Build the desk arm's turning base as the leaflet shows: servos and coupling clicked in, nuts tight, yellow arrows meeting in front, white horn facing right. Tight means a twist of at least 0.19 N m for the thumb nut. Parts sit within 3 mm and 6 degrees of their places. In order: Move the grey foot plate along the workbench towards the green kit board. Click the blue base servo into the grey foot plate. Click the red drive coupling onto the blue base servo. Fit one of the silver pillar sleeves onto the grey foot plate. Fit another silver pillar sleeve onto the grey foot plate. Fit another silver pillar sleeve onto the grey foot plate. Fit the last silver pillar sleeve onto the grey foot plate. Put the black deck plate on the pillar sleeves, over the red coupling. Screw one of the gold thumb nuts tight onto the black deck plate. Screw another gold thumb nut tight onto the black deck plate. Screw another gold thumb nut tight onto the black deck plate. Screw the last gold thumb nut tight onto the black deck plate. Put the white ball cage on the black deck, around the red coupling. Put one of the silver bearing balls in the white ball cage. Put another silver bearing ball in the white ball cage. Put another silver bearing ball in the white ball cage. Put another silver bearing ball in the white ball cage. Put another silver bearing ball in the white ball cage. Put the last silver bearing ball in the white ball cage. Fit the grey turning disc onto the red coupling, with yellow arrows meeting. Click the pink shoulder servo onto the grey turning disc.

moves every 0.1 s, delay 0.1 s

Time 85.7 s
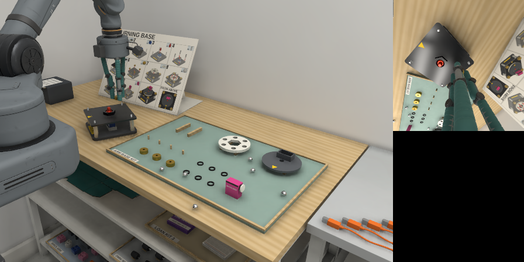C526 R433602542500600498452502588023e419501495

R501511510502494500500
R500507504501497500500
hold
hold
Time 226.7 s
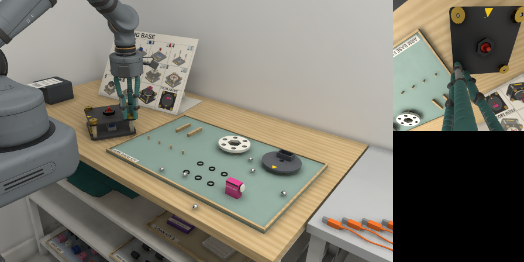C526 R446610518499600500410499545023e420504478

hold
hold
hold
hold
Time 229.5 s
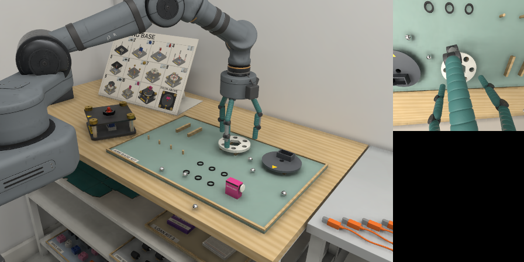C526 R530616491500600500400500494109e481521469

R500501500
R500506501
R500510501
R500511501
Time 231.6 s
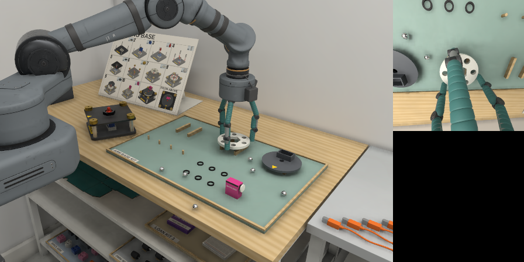C526 R528615491500600500400500490097e477519469

R454482517500493500500
R450488517499493501500
R449492517499493501500
R449493518499493501500
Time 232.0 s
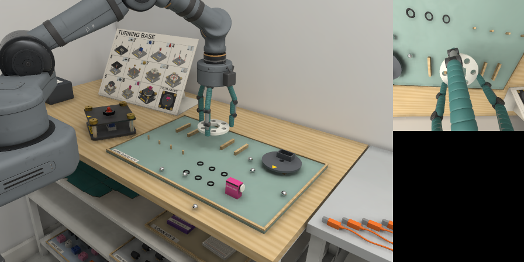C526 R509608498501600501402501480097e460510472

R448493518500493501500
R448493518500493501500
R448493518499493501500
R449493518499493501500
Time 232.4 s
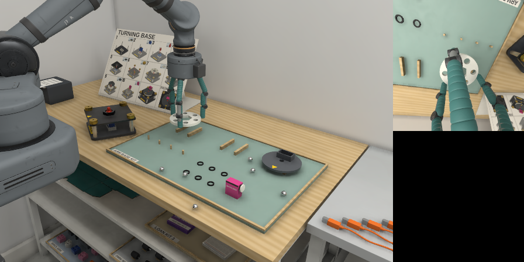C526 R487606506500600501405500470097e444503475

R449493518500493501500
R449493517500493501500
R449492517500493501500
R449493518500493501500e466495502
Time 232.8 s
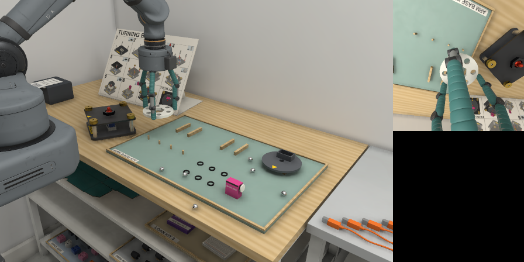C526 R465602513500600500408500460097e429499476

R449493518500493500500e466498503
R449493518500493500500
R449495518500493501500
R451498517500493501500
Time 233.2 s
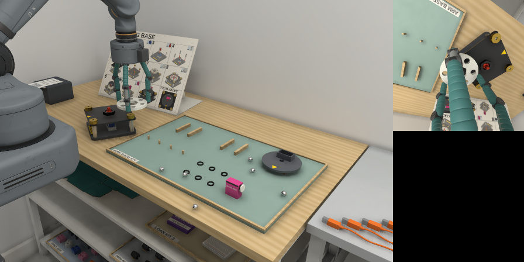C526 R443599521500600500413500451097e415498478

R460507514500493501500
R470516510500493500500
R485518506500495500500
R495514502501497501500
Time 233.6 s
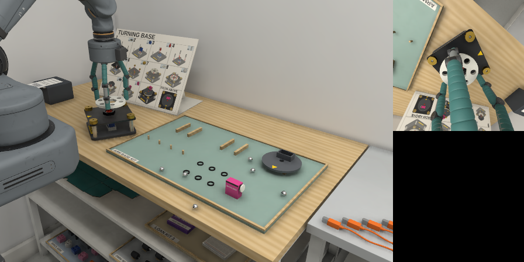C526 R427604526500600499418499442097e408500481

R500508500501498501500
hold
R500500500
hold
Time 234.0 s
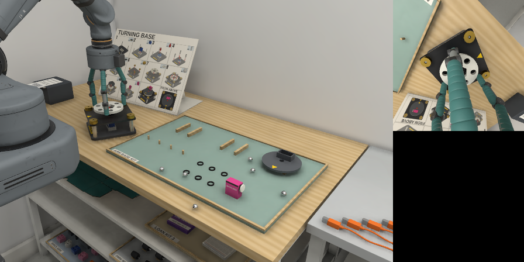C526 R427607527499600500420499440097e408501482

hold
R501502499500502499500
R500504499500503499500
R500504499
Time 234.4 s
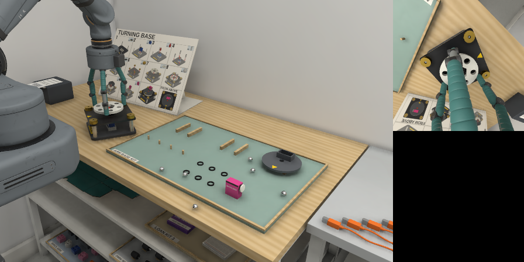C526 R427607526500600500419500442097e408501482

R500503500
R500504500
R500505500
R500506500
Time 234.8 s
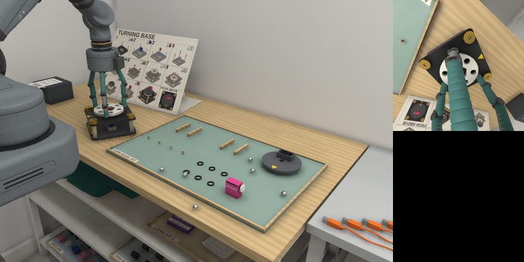C526 R427609526500600500418500443097e408502482

R500506500
R500504500
hold
hold
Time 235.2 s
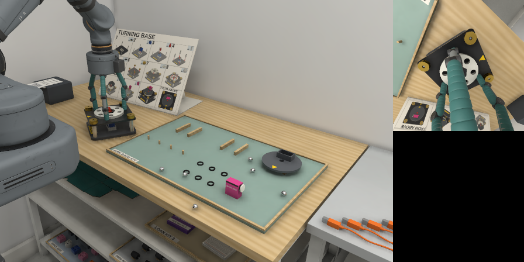C526 R427611526500600500418500443097e408503483

R500501500500500500510
R500501500500500500508
hold
hold
hold
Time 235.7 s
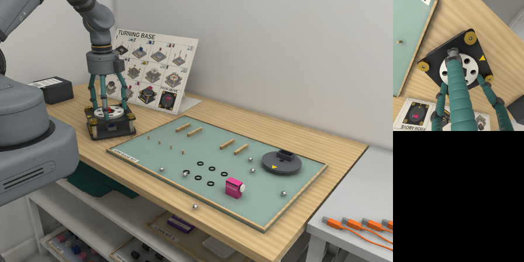C526 R427611526500600500418500443097e408503483

hold
hold
hold
R500494500
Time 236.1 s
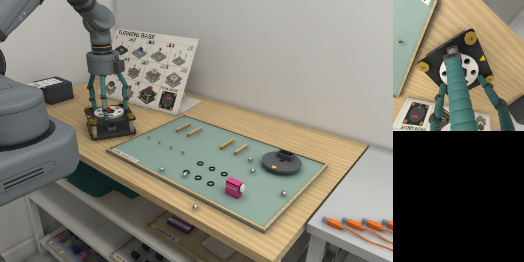C526 R427611526500600500418500443105e408503483

R500485501500499500500
R500472500500497500500
R502460498500496500500
R509462488500496500460
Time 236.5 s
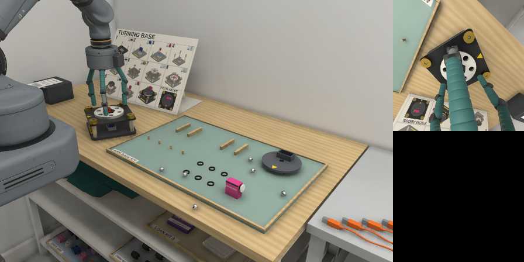C526 R427602526500600500420500440105e407497479

R519478473499496500460
R528495462499495500460
R531506459499495500460e513493479
R530512458499495500460e514497481
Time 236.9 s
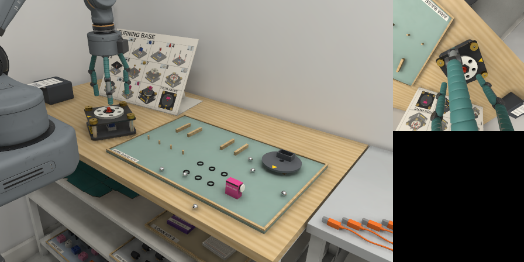C526 R436595514500600501424501435089e411491470

R530514458499495500460e516499483
R530513459499496500460
R530513459499496500460
R531513458499495500468
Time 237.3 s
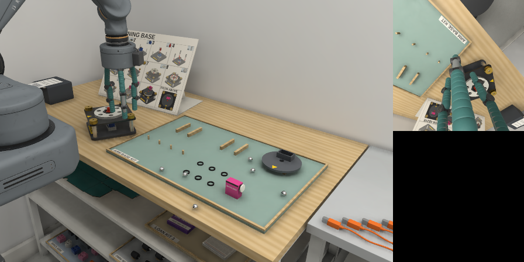C526 R448601497500600501429500430054e419490462

R530514458499495500500
R530514459499496499500
R530513458499496499500
R529513459499495500500
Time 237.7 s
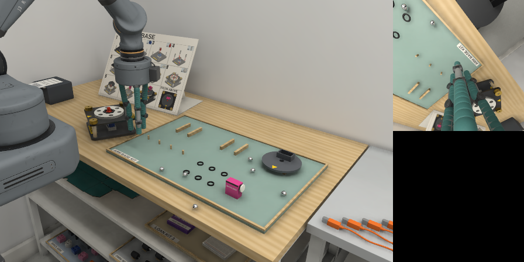C526 R461607479500600500434500425026e429491456

R530513460500495500500
R527513463500496500500e522510483
R523512468499496499500e518511486
R516511476499496499500e516509491
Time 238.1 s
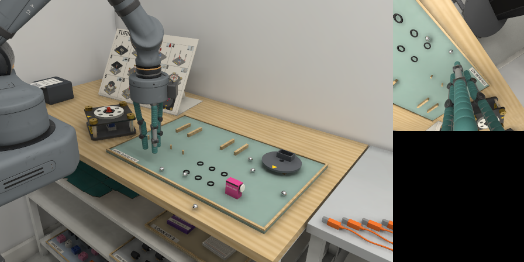C526 R473612462499600501439500420026e439495449

R511510485499497499500
R506507493
hold
R500500500
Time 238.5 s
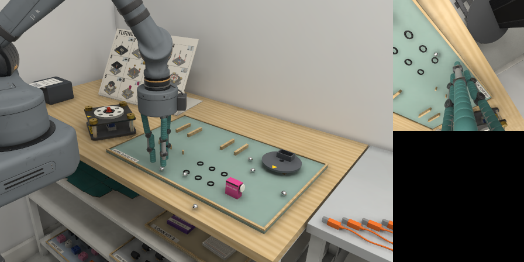C526 R478616457500600500442500418026e442496448

R499500500500500500500
hold
R500500500
R500504501
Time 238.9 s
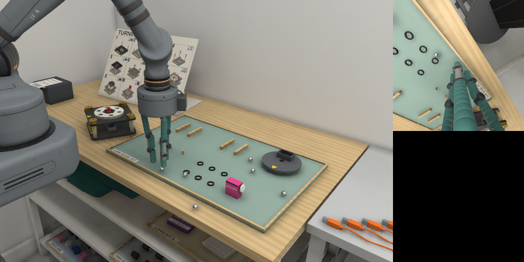C526 R477616456500600500442500418026e442496448

R500512501
R500516501
R500514501
R500509500
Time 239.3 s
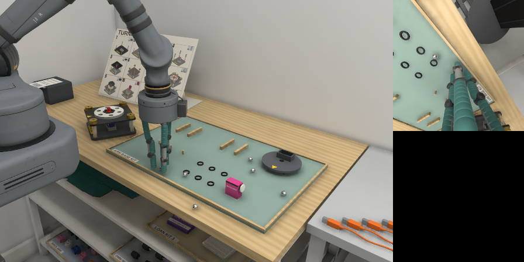C526 R478621457500600500442500418026e445500449

R500504500
hold
hold
R500502500500500500474
hold
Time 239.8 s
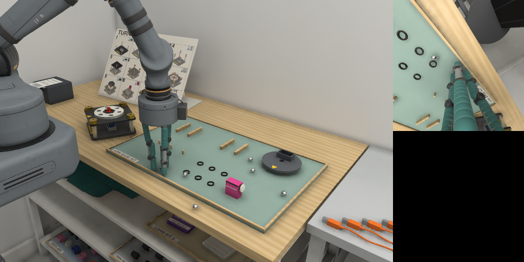C526 R478622457500600500442500418026e446500449

hold
hold
hold
hold
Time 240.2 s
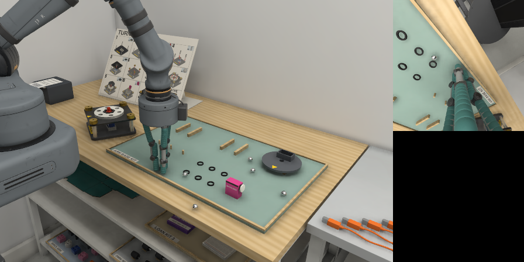C526 R478622457500600500442500418013e446500449

hold
hold
hold
hold
R499490501500497500500
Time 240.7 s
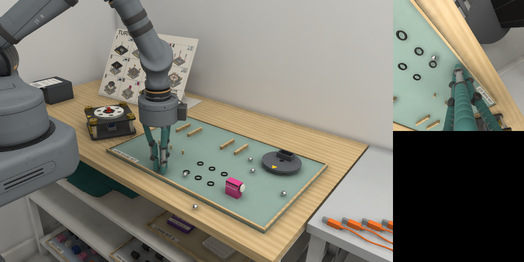C526 R478622457500600500442500418012e446500449

R497479504500493500500
R489474515500491500500
R481474527500490500500
R475480537500489500500
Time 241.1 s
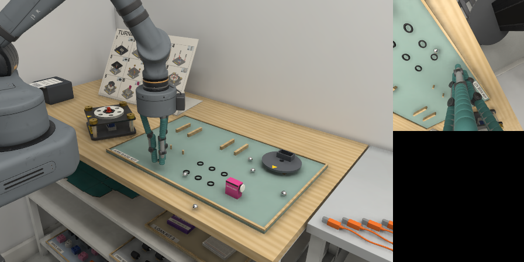C526 R474614461501600500451501413012e438494451

R471487542500489501500
R470491543500489501500
R470492544500489501500
R470491544501489500500e477502516
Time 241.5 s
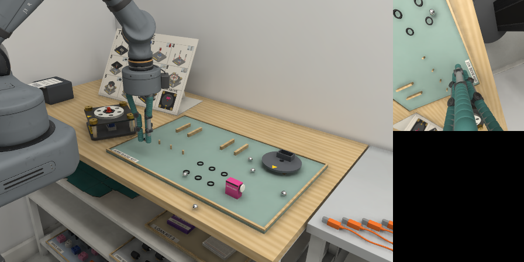C526 R462608479500600499466500406012e427491459

R470491543501489500500
R470491542501489500500
R471492543501489501500
R471492544501489501500
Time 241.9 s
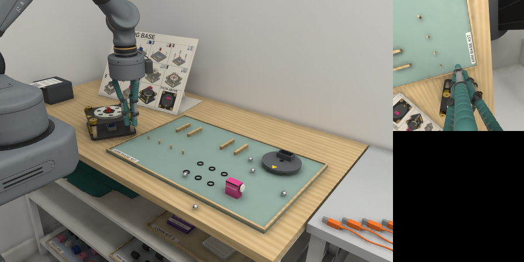C526 R449604497500600500482500402012e418492467

R470492544501489501500
R470492544501489500500
R470492543501489500500
R470494543501489501500
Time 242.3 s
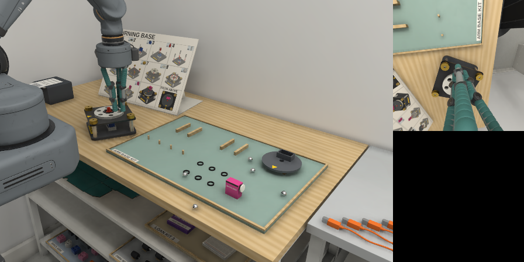C526 R436600516500600499499499400012e411494476

R471496541501489501500
R476505534501489501500e491516520
R482513526501489500500
R491515515501492500500
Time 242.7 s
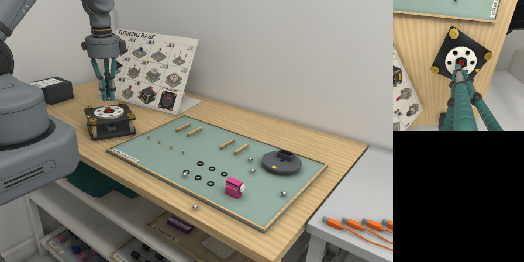C526 R425601532499600499515499401012e407501485

R497513506501495500500
R501508501
hold
hold
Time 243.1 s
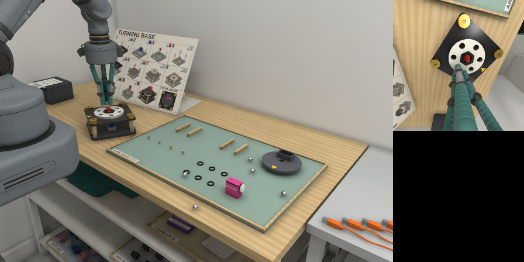C526 R424605535500600500522500402012e407503487

hold
R500503500
R499506500
R499508500
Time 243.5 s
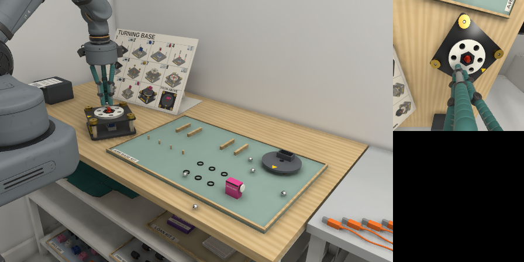C526 R423606535500600500522500402012e407503487

R500507499
R500505499
hold
hold
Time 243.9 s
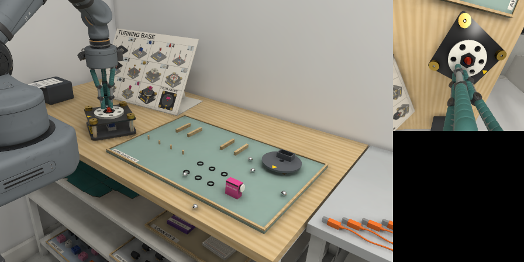C526 R423608534500600500521500402012e407504487

R500501500500500500510
R500501500500500500509
hold
hold
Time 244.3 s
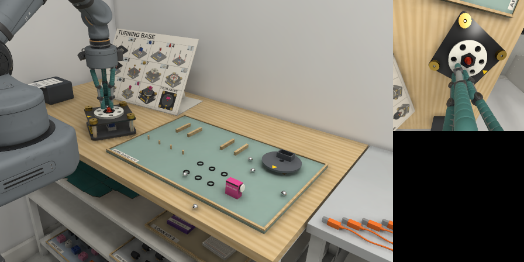C526 R423608535500600500521500402021e407504487

R500496500
R500485500499502500500
R504472495500504500500
R511465487500505500500
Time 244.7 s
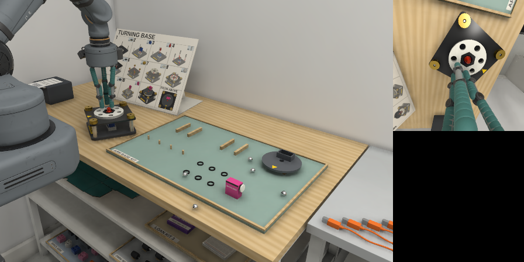C526 R423604534500600500520500402022e407501485

R520473476500506500505
R530490466499507500500
R534504459499506500500
R535509458499506500500
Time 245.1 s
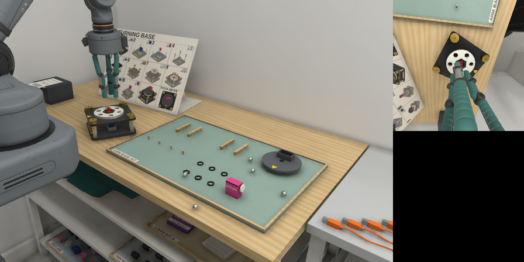C526 R433596523500600500511500401027e412493476

R535510458499507500500e517497481
R535510458499507500500
R534510458499506500500
R535510458499506499500
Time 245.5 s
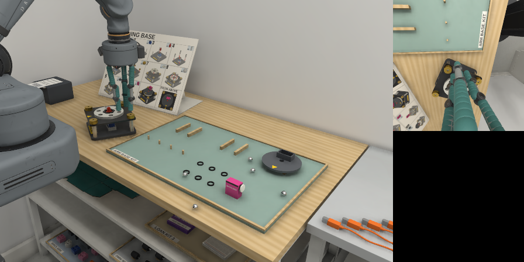C526 R448600505499600500501500400027e420492468

R536510458499507499500
R535510458499507500500
R535510458500506500500
R535511458500506500500
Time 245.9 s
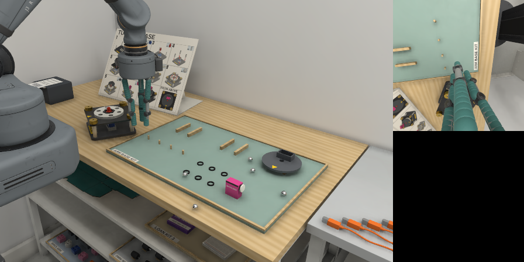C526 R463604487499600500491500400027e430491461

R534510458499507499500e523506483
R534510458499507499500e523508482
R534510458499506499500
R536511458499506500500
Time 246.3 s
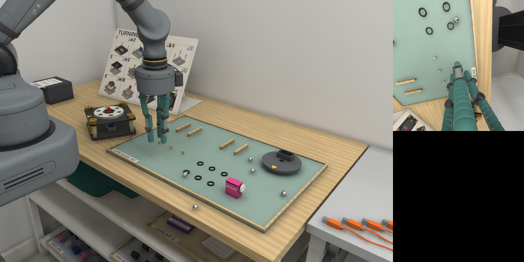C526 R478609469500600501482501402027e441494453

R533511462499507500500
R528510467500507499500
R520509475500505499500
R512509484500504499500
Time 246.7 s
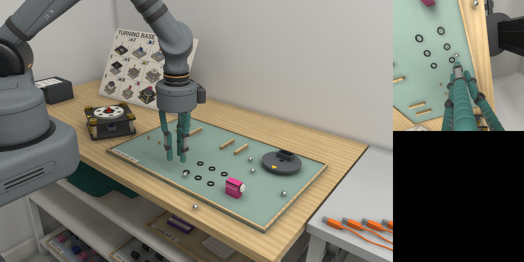C526 R491613453500600501472501404027e452498446

R507507491
R503503497
R501500500499500500500
hold
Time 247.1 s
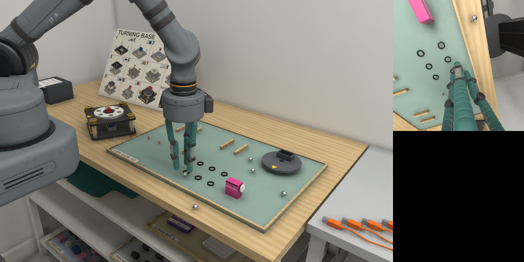C526 R494616450500600501470501405027e454499445

hold
R500508500
R500515501
R500516501
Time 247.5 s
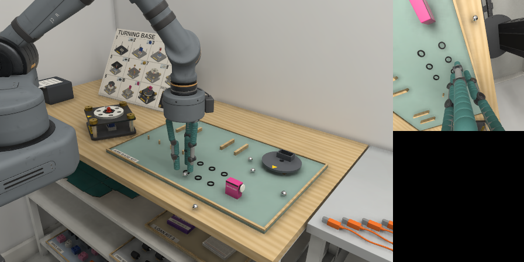C526 R494618450500600500470500405027e456501446

R500513501
R500507500
hold
R500500500500500500474
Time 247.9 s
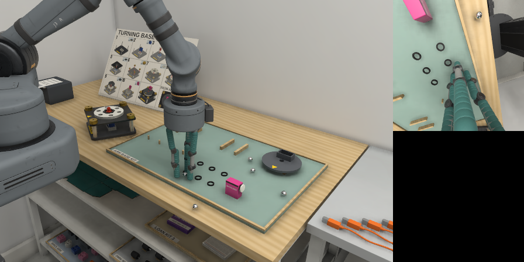C526 R494622451500600500470500405027e457503446

hold
hold
hold
hold
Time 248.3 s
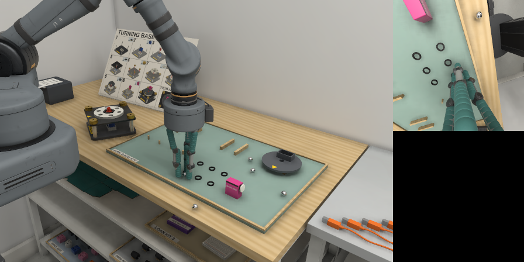C526 R494622451500600500470500405014e457503446

hold
hold
hold
R500499500
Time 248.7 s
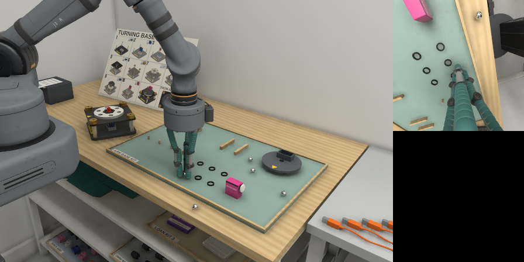C526 R494622451500600500470500405012e457503446

R499490501500501500500
R496480504
R486475515500502500500
R475476526500502500500e471484511
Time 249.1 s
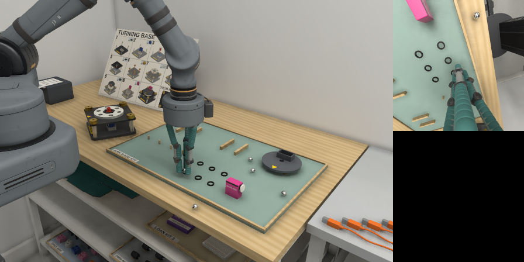C526 R493617452500600500469500405012e452498447

R467482533500502500500e466487513
R463488537
R463491538500502501500
R464492538500502501500
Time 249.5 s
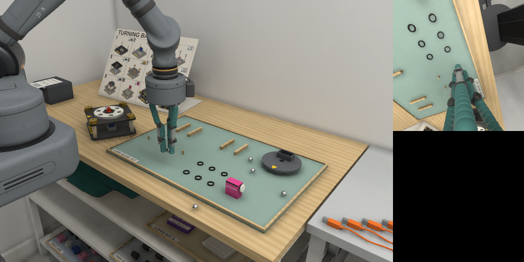C526 R478609466501600500466500406012e438493454

R463493538500502501500
R462492538501502501500
R462492538501502501500
R463492538501502500500
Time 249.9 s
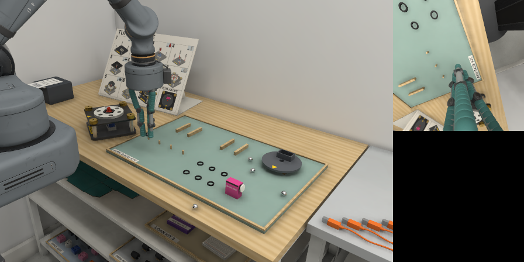C526 R462606483500600500463500407012e427491460

R463493538500502500500
R463492538500502501500
R463492538501502501500e476504512
R463493538501502500500
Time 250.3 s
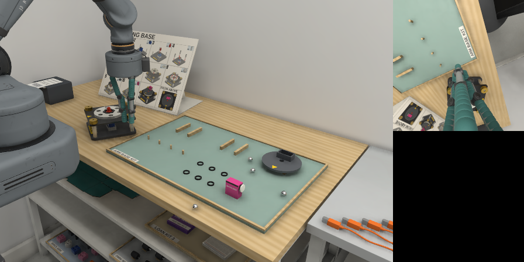C526 R446603499500600499460499409012e416491467

R462493537501502500500
R462493538501502501500
R463494538501502501500
R465496537
